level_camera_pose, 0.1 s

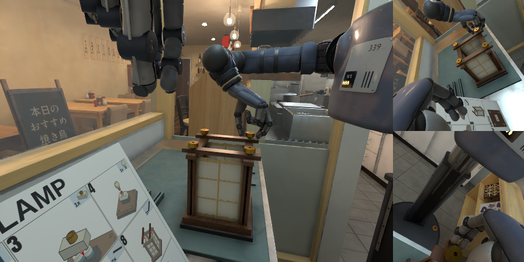R 154 141 556, 0 100 -2, 95 -1 -31, 30, tips 15 24 125, 24 69 125, 6 69 125, -10 40 66, -21 39 59. L -32 -3 152, 0 100 0, -5 0 -100, 20, tips 15 -29 124, 24 -65 125, 6 -64 125, -10 -40 66, -21 -39 60. Base. Camera 380, 1 24 97, 100 -2 0
R539535389500600498595499469030t500500500i500500500m500500500r500500500l500500500 L492499288500600500495500400020t500500500i500500500m500500500r500500500l500500500 B500500500

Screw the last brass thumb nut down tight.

R539535389500600500599500515030t500500499l500500499 Lr500500499l501500499
